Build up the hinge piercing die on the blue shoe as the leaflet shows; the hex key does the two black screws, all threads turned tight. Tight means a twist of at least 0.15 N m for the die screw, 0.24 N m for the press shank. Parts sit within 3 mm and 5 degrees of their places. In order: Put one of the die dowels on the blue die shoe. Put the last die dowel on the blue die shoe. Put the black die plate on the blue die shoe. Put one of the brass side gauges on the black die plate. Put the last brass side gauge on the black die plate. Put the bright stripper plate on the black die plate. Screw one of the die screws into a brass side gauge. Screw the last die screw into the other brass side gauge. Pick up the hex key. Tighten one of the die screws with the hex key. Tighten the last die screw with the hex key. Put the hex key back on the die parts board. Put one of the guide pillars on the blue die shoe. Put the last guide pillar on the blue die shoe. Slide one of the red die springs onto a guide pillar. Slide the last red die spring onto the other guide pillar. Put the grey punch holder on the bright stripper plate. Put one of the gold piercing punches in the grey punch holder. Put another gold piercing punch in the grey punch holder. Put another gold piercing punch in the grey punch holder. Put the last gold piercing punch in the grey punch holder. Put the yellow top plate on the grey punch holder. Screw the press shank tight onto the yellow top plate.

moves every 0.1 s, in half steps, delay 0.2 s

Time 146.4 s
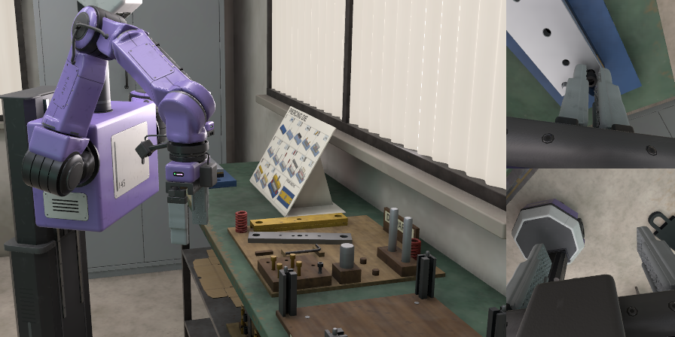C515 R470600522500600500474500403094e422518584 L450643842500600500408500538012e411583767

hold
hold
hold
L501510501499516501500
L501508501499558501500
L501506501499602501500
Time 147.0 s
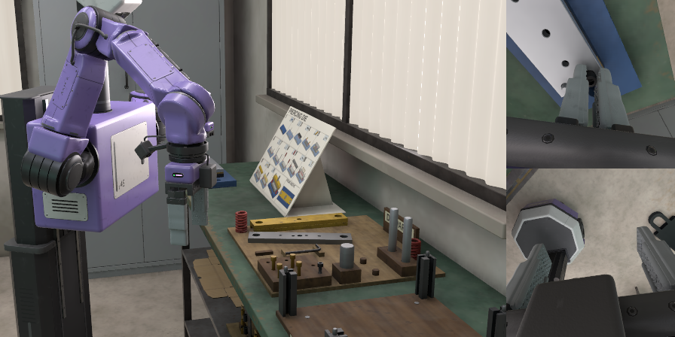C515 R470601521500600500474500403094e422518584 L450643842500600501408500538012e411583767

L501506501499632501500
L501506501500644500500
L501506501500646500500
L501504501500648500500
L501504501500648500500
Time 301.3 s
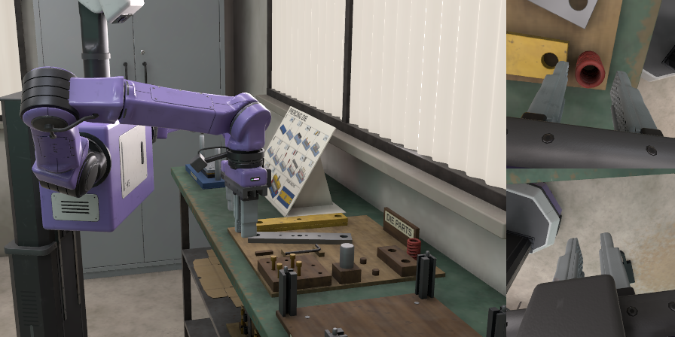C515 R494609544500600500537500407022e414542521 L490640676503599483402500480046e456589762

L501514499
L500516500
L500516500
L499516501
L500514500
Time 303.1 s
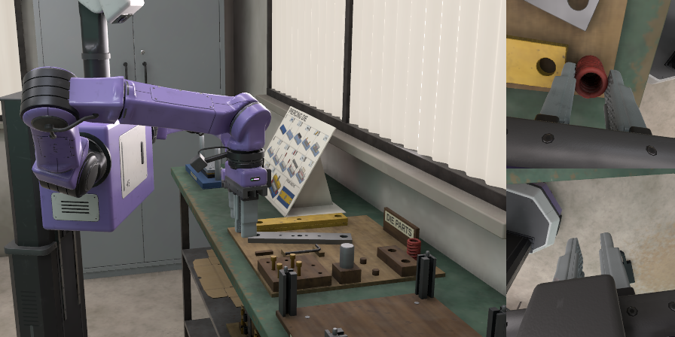C515 R494609544500600500537500407022e414542521 L490646675504598483402500480033e456590763

L502444520
L507450546501490501500
L507464572503480503500
L513476605504470504500
L515482634504464504500
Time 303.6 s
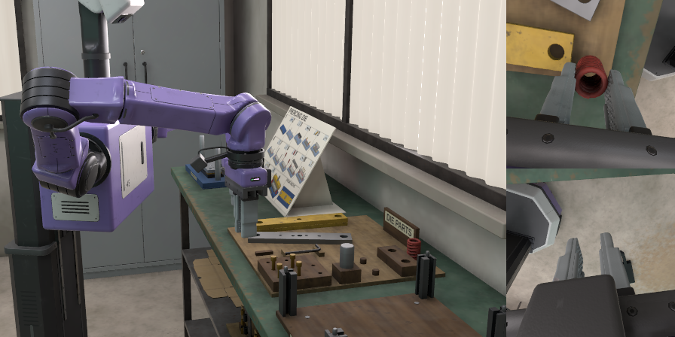C515 R494609544500600500537500407022e414542521 L491636680504598483403500478033e453588764

L518484652504458504500
L519484662505456506500
L517484666505456506500e390486514
L519484668505456506500e406482508
L517484669505456506500e419484504
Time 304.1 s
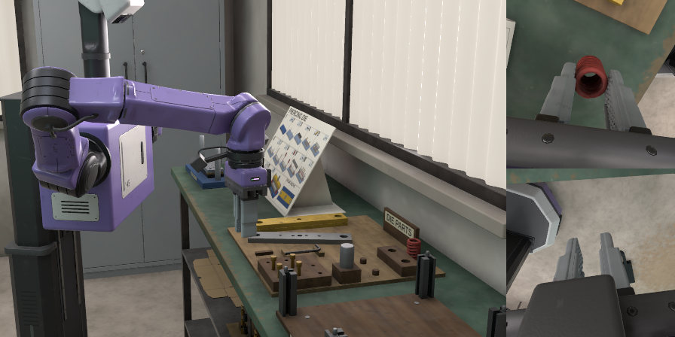C515 R494609544500600500537500407022e414542521 L494633707505599486412498453033e432585771

L517482669504454504500
L516482670504454504500
L513480670506452503500
L507480670507450505500
L502480670507446505500
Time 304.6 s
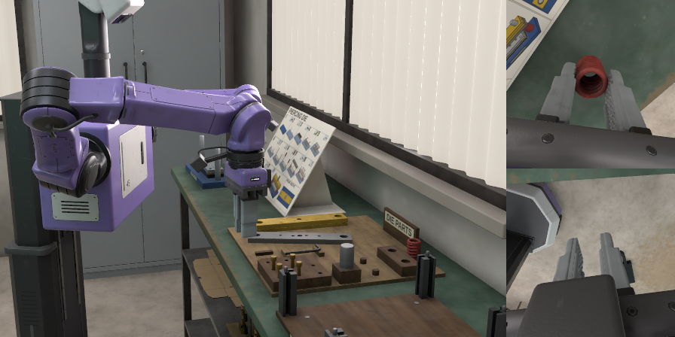C515 R494609544500600500537500407022e414542521 L497629741505599490431496428033e416582772

L493480670506444503500e480486496
L488480669507442502500
L482478669507440502500
L476474669507438502500
L471474666506436500500
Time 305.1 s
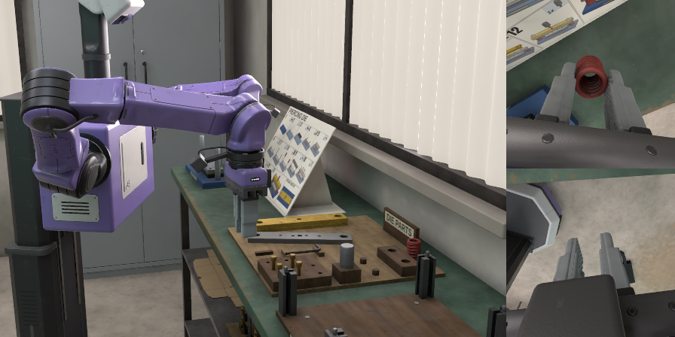C515 R494609544500600500537500407022e414542521 L497626774505600495462497408033e411581772

L465474663507434499500
L455474661507432499500
L444474658509428498500
L430472654509426498500
L416470645507422496500e503490500
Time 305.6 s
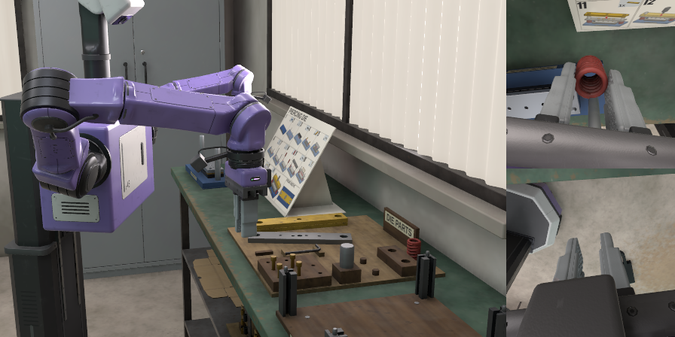C515 R494609544500600500537500407022e414542521 L490620807506600501506500400033e412580772

L401470635506418495500e493488498
L390468626507416493500
L382468614507416493500
L380468606506418492500
L389472592506426492500
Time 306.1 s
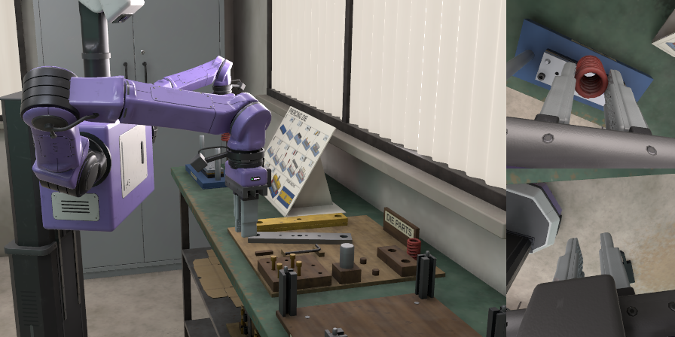C515 R494609544500600500537500407022e414542521 L472614835508599508558503418033e412578772

L405478577506436492500
L433492554506456495500
L458506534503472497500
L479510519
L491508508
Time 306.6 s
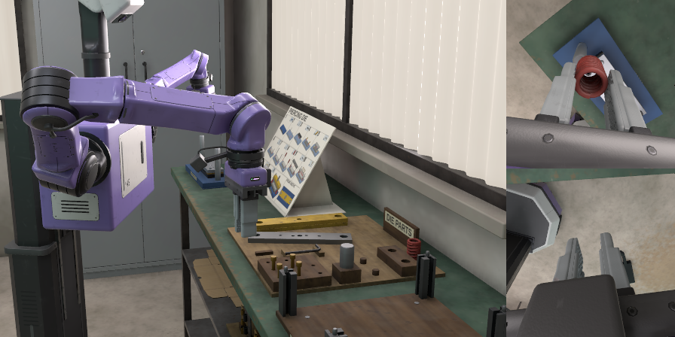C515 R494609544500600500537500407022e414541521 L453610851508599515587500451033e411577771

hold
hold
hold
hold
hold
L500502500
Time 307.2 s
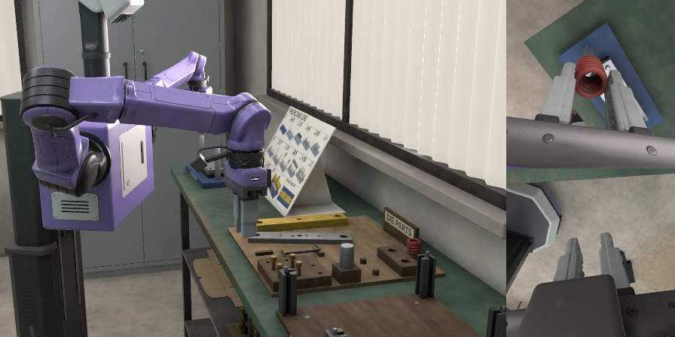C515 R494609544500600500537500407022e414541521 L451612853507598516589500455033e411578771

L500506500
L499510499
L500510497
L499510499
L500510500
L500510500
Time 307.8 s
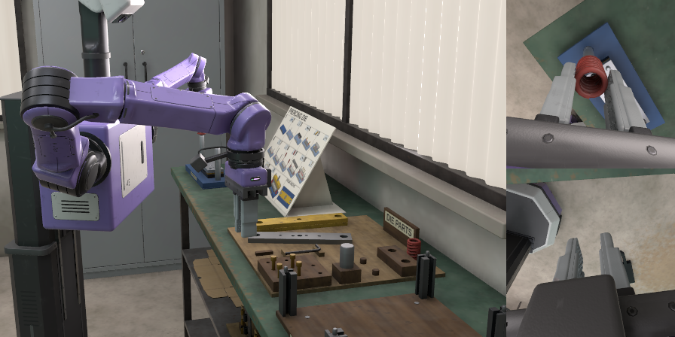C515 R494609544500600500537500407022e414541521 L451613853507599516589500455033e410579771

L501512499
L501512499
hold
L499504499
hold
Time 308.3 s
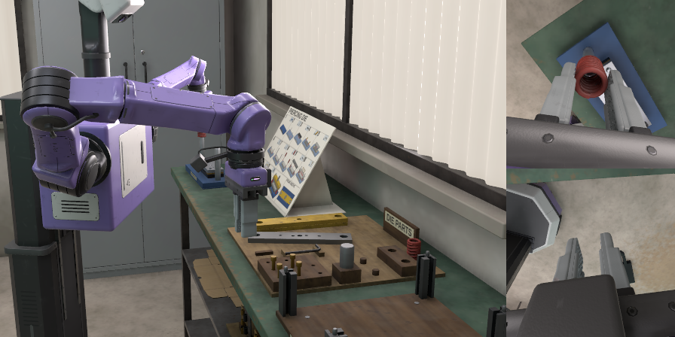C515 R494609544500600500537500407022e414541521 L451616853507599516589500455033e410580771

hold
hold
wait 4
L499522499
L499548499
L499574499
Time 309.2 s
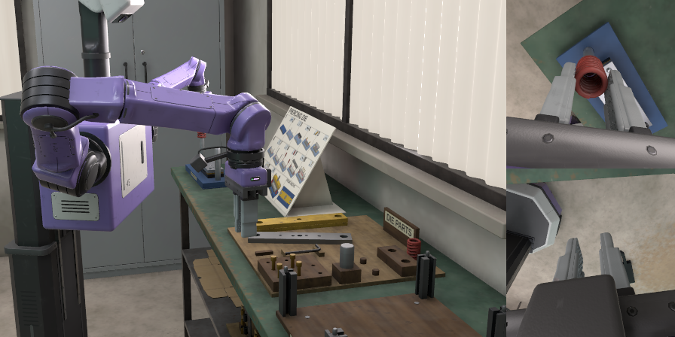C515 R494609544500600500537500407022e414541521 L451616853507599516589500455033e409580771

L500586500499500499500
L500588500
L500584500
L499574499
L499560499
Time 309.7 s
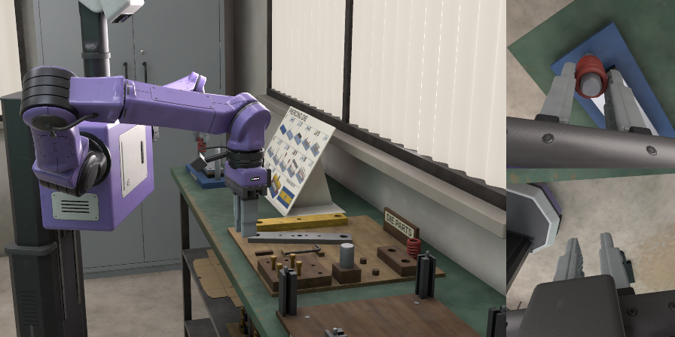C515 R494609544500600500537500407022e414541521 L451632853508599515589500455033e407586771

L499542499
L500526500
hold
hold
hold
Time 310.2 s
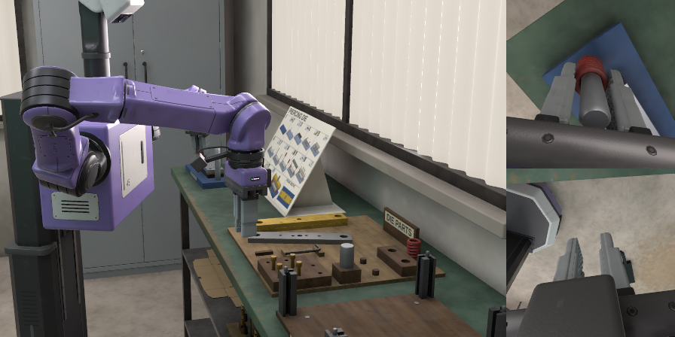C515 R494609544500600500537500407022e414541521 L451642853508599515589500455033e406590771

L499500499500500500513
hold
hold
hold
hold
hold
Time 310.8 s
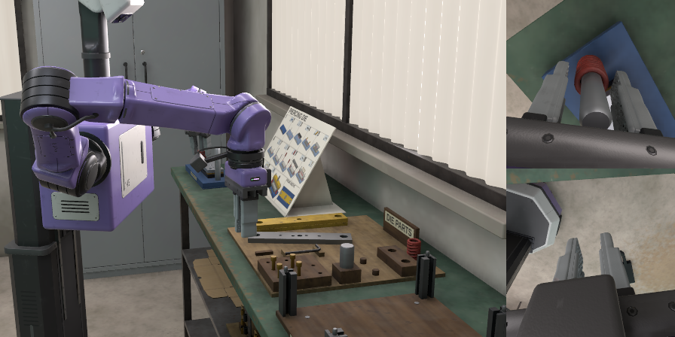C515 R494609544500600500537500407022e414541521 L451643853508599515589500455046e406591771

L500496500
L501482499
L501462499
L501436499
L501416499
L509408489
L518410475501506501500
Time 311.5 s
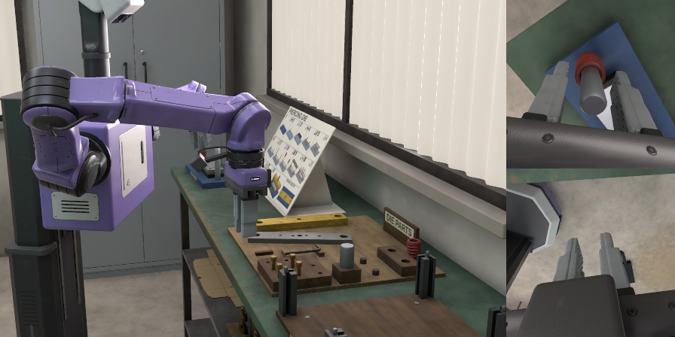C515 R494609544500600500537500407022e414541521 L451636853508599515589500455046e406589771

L536426453503526503500
L551442434505548506500e466476490
L570452408508570509500
L587454385511582509500
L599452368511588509500
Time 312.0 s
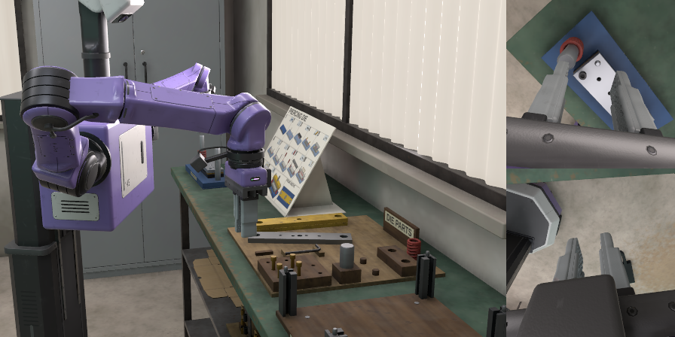C515 R494609544500600500537500407022e414541521 L457620845509598516581502442046e404583771

L603450361511590509500
L603450358511592512500
L605452360511594512500
L606452358511594512500
L606452358514592512500
